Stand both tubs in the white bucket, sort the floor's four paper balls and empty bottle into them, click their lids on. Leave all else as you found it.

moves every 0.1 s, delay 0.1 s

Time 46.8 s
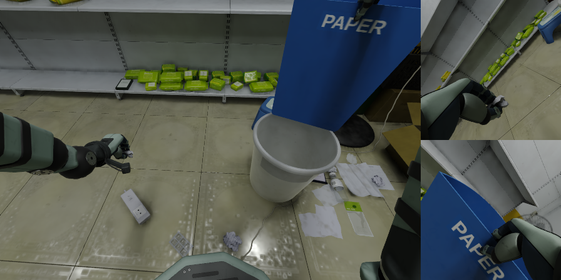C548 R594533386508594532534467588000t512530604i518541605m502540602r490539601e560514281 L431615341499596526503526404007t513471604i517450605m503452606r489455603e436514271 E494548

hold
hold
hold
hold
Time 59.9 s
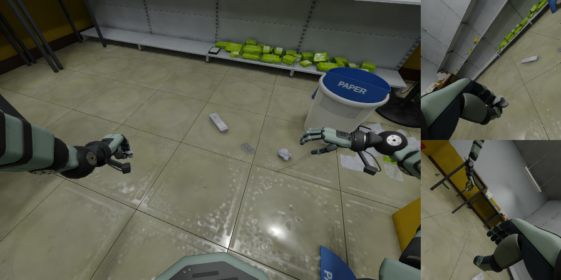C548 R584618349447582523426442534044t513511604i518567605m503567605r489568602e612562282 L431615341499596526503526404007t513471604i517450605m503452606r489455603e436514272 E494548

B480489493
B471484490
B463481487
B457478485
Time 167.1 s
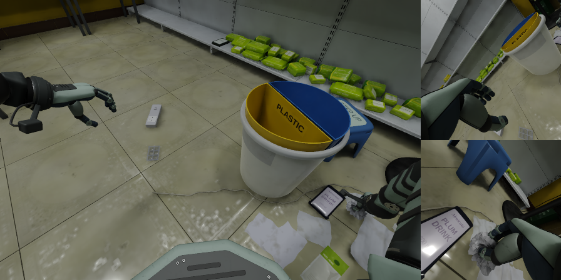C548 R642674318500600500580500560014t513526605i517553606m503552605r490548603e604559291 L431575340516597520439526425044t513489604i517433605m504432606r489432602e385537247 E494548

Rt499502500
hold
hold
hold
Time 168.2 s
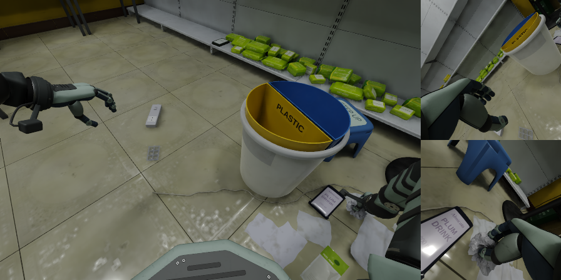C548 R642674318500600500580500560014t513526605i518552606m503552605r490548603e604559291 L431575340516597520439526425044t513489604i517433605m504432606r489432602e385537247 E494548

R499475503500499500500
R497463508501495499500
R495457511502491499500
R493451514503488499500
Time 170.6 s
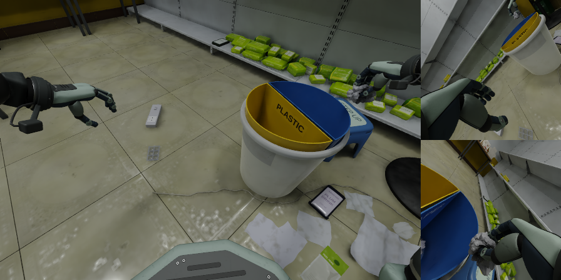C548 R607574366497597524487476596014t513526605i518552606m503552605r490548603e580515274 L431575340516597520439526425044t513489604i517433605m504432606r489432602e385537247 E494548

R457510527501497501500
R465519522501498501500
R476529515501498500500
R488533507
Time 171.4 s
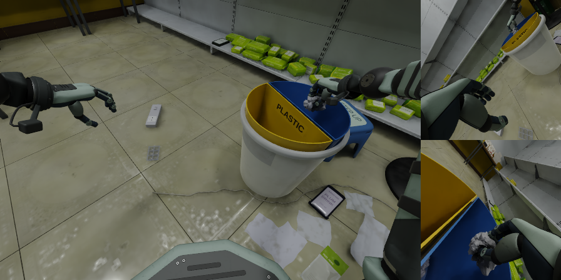C548 R589594377496597525482475595014t513526605i518552606m503552605r490548603e572521287 L431575340516597520439526425044t513489604i517433605m504432606r489432602e385537246 E494548

hold
hold
hold
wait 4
Re508500496
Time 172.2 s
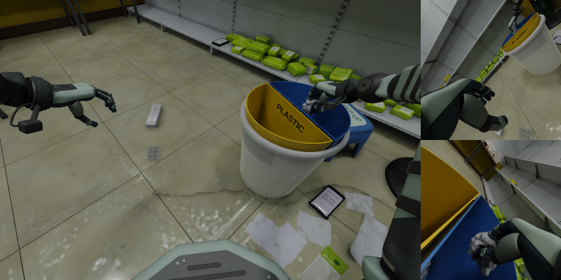C548 R588596377496597525482474595014t513526605i518552606m503552605r490548603e572522288 L431575340516597520439526425044t513489604i517433605m504432606r489432602e385537246 E494548

R501499500e518499491
Re524500488
Re525501488
R500500499e525504488
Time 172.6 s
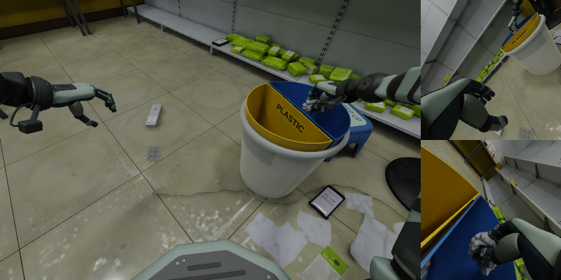C548 R589596378495597525482474595014t513526605i518552606m503552605r490548603e578521285 L431575340516597520439526425044t513489604i517433605m504432606r489432602e385537246 E494548

R500500499e524506489
Re524508490
Re524510491
Re524512492
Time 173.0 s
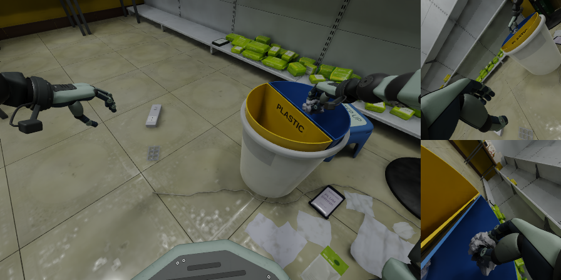C548 R588596377496597525482474595014t513526605i518552606m503552605r490548603e589524280 L431575340516597520439526425044t513489604i517433605m504432606r489432602e385537246 E494548

Re522514493
Re521515494
R500500500e520517495
R500500500500501501500e519518496
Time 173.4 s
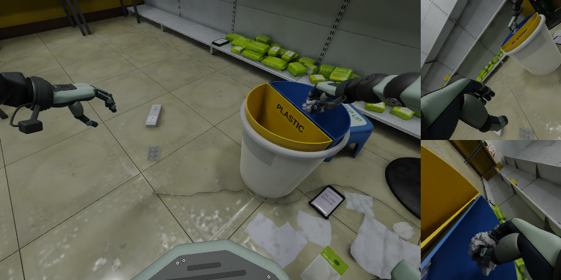C548 R588596377496597525481474595014t513526605i518552606m503552605r490548603e599529276 L431575340516597520439526425044t513489604i517433605m504432606r489432602e385537246 E494548

Re517519497
R500500499500500500500e515519498
Re514520499
Re512520500
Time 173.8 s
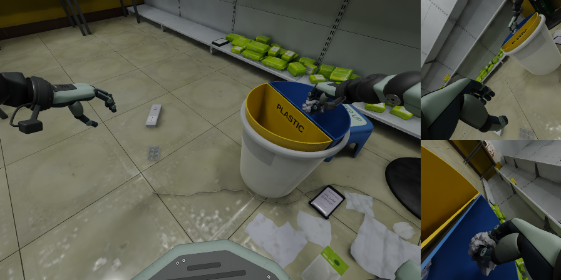C548 R588596377495597525482474595014t513526605i518552606m503552605r490548603e606537274 L431575340516597520439526425044t513489604i517433605m504432606r489432602e385537246 E494548

Re510519501
Re509519502
R499499500e508519503
Re506518503
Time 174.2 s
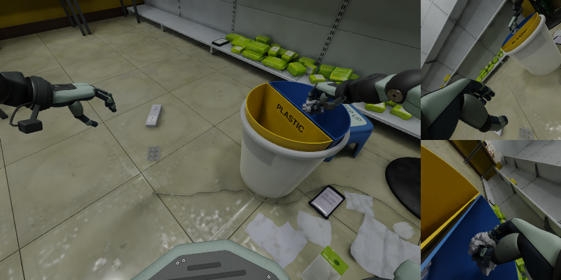C548 R588596377496597525482474595014t513526605i518552606m503552605r490548603e611546274 L431575340516597520439526425044t513489604i517433605m504432606r489432602e385537246 E494548

R500499499t499498500i500504501m500504501r499504501 L501501496500496500500
R500499498500500501500t499483501i500518502m500518502r499519502 L502503492500491500500
R499497499t500470500i500530500m500527501r500532501 L504505488500486500500
Rt500471499i499526499m500527500r501533498 L505507486500483500500e494507492
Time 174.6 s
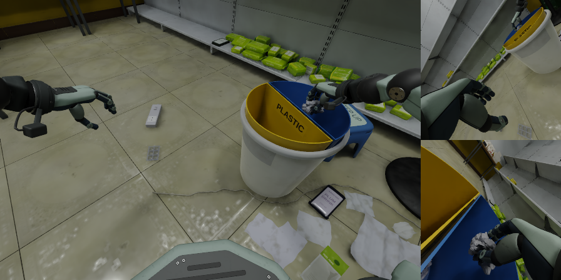C548 R588595377495597525482474595033t512517606i518563608m503563607r489559605e613550275 L432576338514597521446526420044t513489604i517433605m504432606r489432602e384537245 E494548

Ri499518497m500519498 L505507485500481500500e494508495
Rt500492498 L504507485500481500500e497505498
R500500499r500504499 L505506485500481500500e500501501
L504506486500482500500e504496504
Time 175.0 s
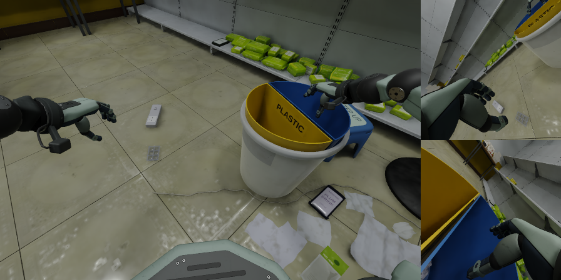C548 R588595377495597525482474595079t513493604i517584606m503586605r490586602e613550275 L434579332508597524470526408044t513489604i517433605m504432606r489432602e382540242 E494548

L504506488500481501500e506491508
L504505490500481501500e510486512
L503504491500481500500e515481513
L502502493500481500500
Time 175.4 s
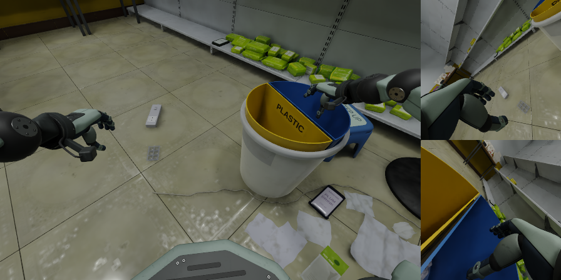C548 R588595377495597525482474595080t512492604i517584606m503587605r490587602e613550275 L435582327501597526496526403044t513489604i517433605m504432606r489432602e384537245 E494548

L502501496500482500500
L501500499500482500500
L500499501499481500500
L499497504500481500500
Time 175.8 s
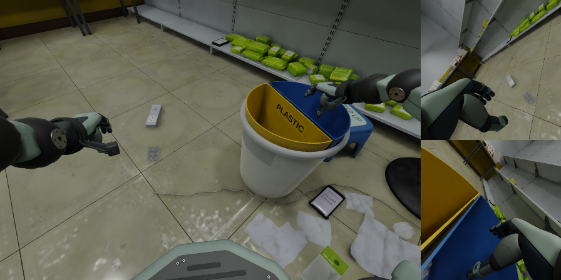C548 R588595377495597525482474595080t512492604i517584606m503587605r490587602e613550275 L435582326494597525523526406044t513489604i517433605m504432606r489432602e394526250 E494548

L499496506500481500500e538475513
L498496508500481500500e541475510
L497493510500481500500e542479510
L496493512500481500500e541484511
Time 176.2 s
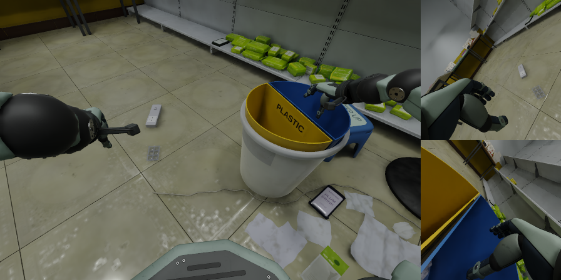C548 R588595377495597525482474595080t512492604i517584606m503587605r490587602e613550275 L435581329487597522548526416044t513489604i517433605m504432606r489432602e410515256 E494548

L496493513500482500500e541488511
L496492514500482500500e541491511
R499490499 L496492513500482501500e540494512
R499478499 L497493512500483501500e537498512
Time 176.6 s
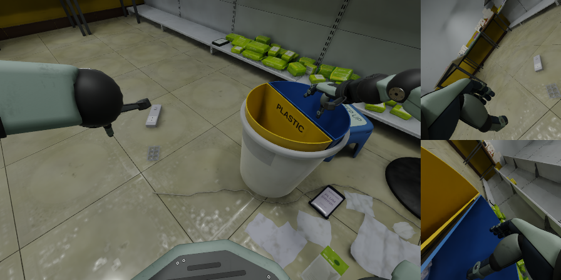C548 R588595377495597525482474595080t512492604i517584606m503587605r490587602e613550275 L433577335482597518569525432044t513489604i517433605m504432606r489432602e427509260 E494548

R500464499500499500500 L497494511501486500500e534500510
R501455497500497500500 L497495509501488500500e530501508
R504459491500492500500 L497495507500490500500e525502508
R507472483500486500500 L498496506500491500500e521504508
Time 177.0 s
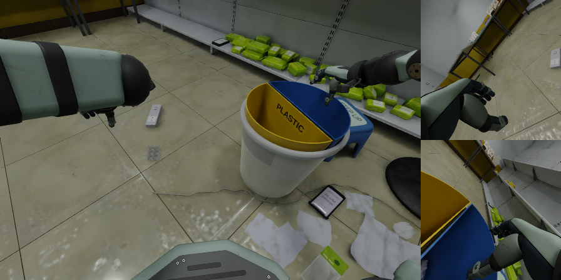C548 R589580376494596525479474594080t512492604i517584606m503587605r490587602e611545274 L432575339478597514581526448044t513489604i517433605m504432606r489432602e442509264 E494548

R510484478500482500500 L499497504e513503506
R511488478500481500500 L500499501500498500500
R511488478500481500500 L499500500
R510489478500481500500
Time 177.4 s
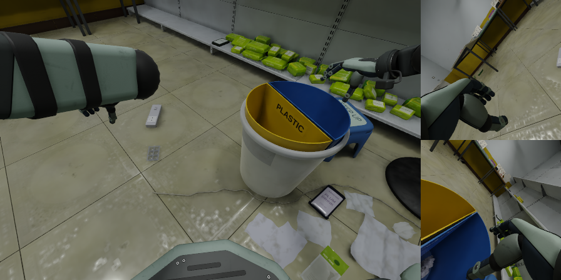C548 R593573368487596523455474586080t512492604i517584606m503587605r490587602e613544270 L431574341477597512585526454044t513489604i517433605m504432606r489432602e448509265 E494548

R510489477500481500500
R510489478500482499500e495494504
R510489478500481499500
R510490478500481500500
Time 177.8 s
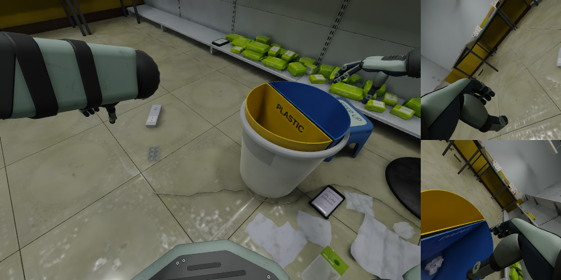C548 R597569358482597519433474570080t512492604i517584606m503587605r490587602e613542268 L431574341477597512585526454044t513489604i517433605m504432606r489432602e448510266 E494548

R510488478500481500500
R509488478500481500500
R509489477500481500500
R510491476499481499500
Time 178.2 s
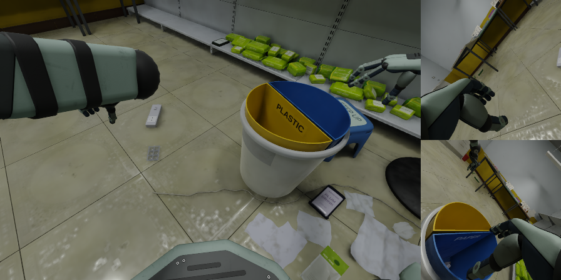C548 R602564348477596514416473548080t512492604i517584606m503587605r490587602e607535272 L431574341477597512585526454044t513489604i517433605m504432606r489432602e448510266 E494548

R510498474499482499500
R509506471499483500500
R509515471500486501500
R507519474500489500500
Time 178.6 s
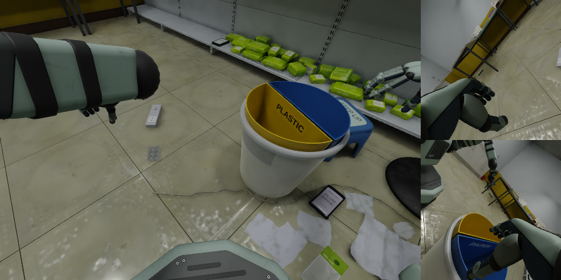C548 R606565337475596507407474525080t512492604i517584606m503587605r490587602e604531272 L431574341477597512585526454044t513489604i517433605m504432606r489432602e448510266 E494548

R505520478499492500500
R503517482499495500500
R502511488500497500500
hold
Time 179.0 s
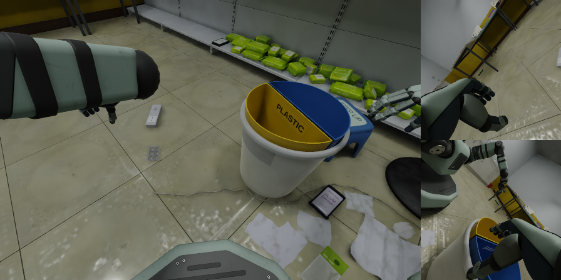C548 R608574328474596504405473515080t512492604i517584606m503587605r490587602e607532266 L431574341477597512585526454044t513489604i517433605m504432606r489432602e448510266 E494548

hold
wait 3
L499500499
L498500499
hold
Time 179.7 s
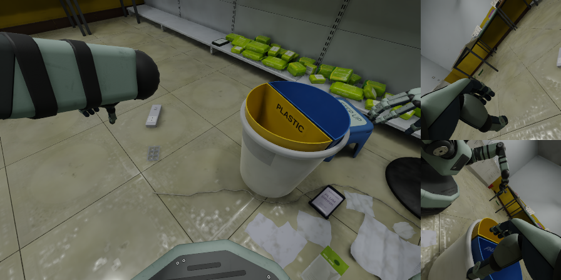C548 R608574328474596504405473515080t512492604i517584606m503587605r490587602e607532265 L431575341477597512585526454044t513489604i517433605m504432606r489432602e448510266 E494548

hold
hold
B500500502
B500500505
B500500509
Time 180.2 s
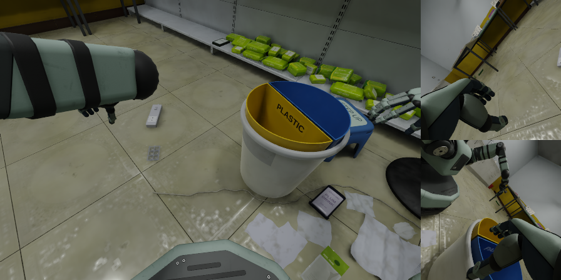C548 R608574328474596504405474515080t512492604i517584606m503587605r490587602e608532265 L431574341477597512585526454044t513489604i517433605m504432606r489432602e447510266 E494548

B499500514
B499499518
B499499523
B499499527
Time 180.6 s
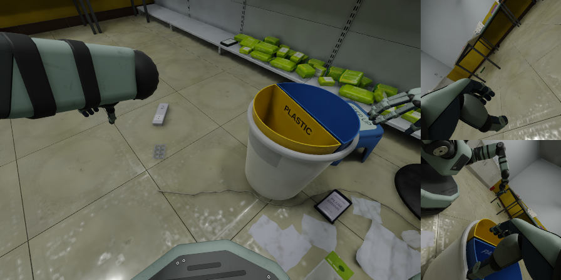C548 R608574328474596504405474515080t512492604i517584606m503587605r490587602e608532264 L431574341477597512585526454044t513489604i517433605m504432606r489432602e448510266 E494548

B499499531
B499499535
B498499540
B498498543
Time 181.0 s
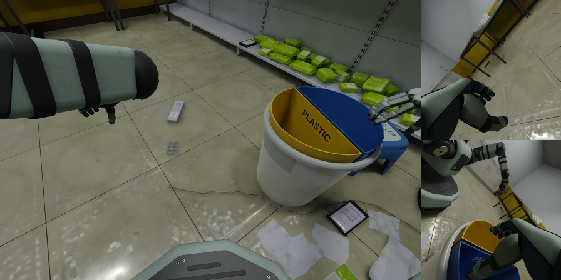C548 R608574328474596504405473515080t512492604i517584606m503587605r490587602e608532263 L431575340477597512585526454044t513489604i517433605m504432606r489432602e448510267 E494548

B498498546
R500500499 B498498551
B498498555
B498498558
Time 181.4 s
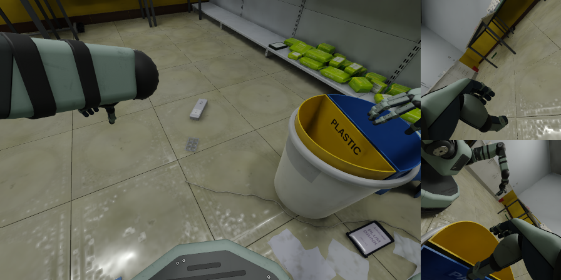C548 R608574328474596504405474515080t512492604i517584606m503587605r490587602e608532263 L431575341477597512585526454044t513489604i517433605m504432606r489432602e448510267 E494548

B498498561
B498498564
B497498567
B497498571
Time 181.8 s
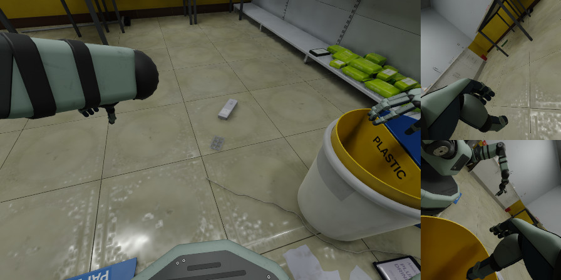C548 R608574328474596504405473515080t512492604i517584606m503587605r490587602e609532262 L431575341477597512585526454044t513489604i517433605m504432606r489432602e448510267 E494548

B497498573
B497497576
B497497578
B497497579
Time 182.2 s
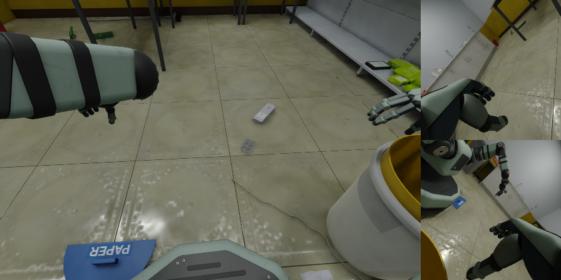C548 R608574328474596504405474515080t512492604i517584606m503587605r490587602e609532262 L431575341477597512585526454044t513489604i517433605m504432606r489432602e449510267 E494548

B497497581
B497497582
B497497584
B497497585
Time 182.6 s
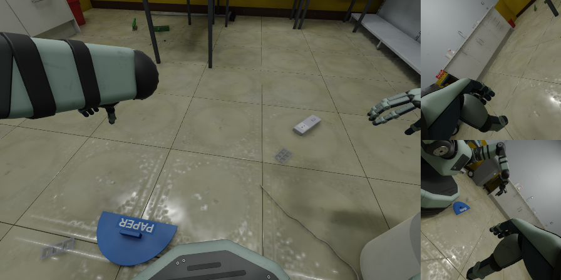C548 R608574328474596504405474515080t512492604i517584606m503587605r490587602e609532262 L431575341477597512585526454044t513489604i517433605m504432606r489432602e449510267 E494548

B497497588
B497497587
B496497588
B496497587
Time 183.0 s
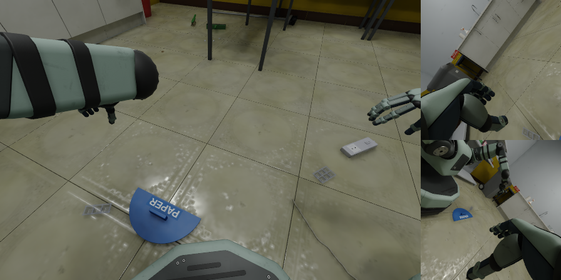C548 R608574328474596504405474515080t512492604i517584606m503587605r490587602e609532261 L431575340477597512585526454044t513489604i517433605m504432606r489432602e449510267 E494548

B497497589
B497497589
B497497587
L500499499 B497497586
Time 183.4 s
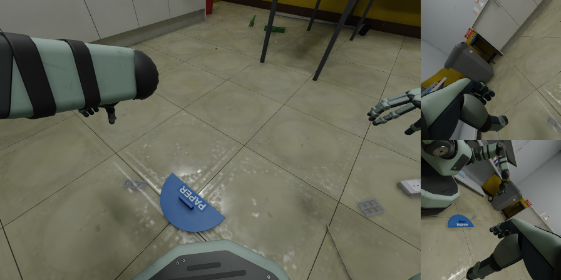C548 R608574328474596504405474515080t512492604i517584606m503587605r490587602e609532262 L431575340477597512585526454044t513489604i517433605m504432606r489432602e449509267 E494548

B497497587
B496497585
B496497585
B497497584
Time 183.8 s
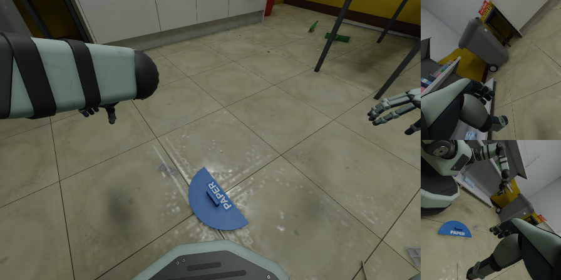C548 R608574328474596504405474515080t512492604i517584606m503587605r490587602e609532262 L431574340477597512585526454044t513489604i517433605m504432606r489432602e449509268 E494548

B497497581
B497497578
B497497578
B497497575
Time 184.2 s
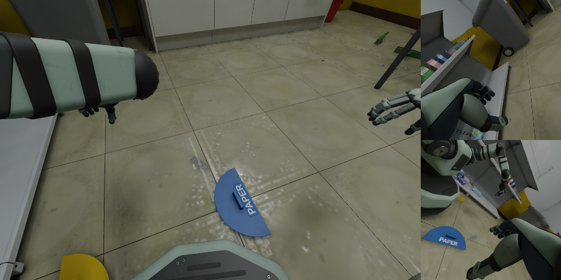C548 R608574328474596504405474515080t512492604i517584606m503587605r490587602e609532262 L431574341477597512585526454044t513489604i517433605m504432606r489432602e449510267 E494548

B497498571
B497498570
B498498566
B498497563
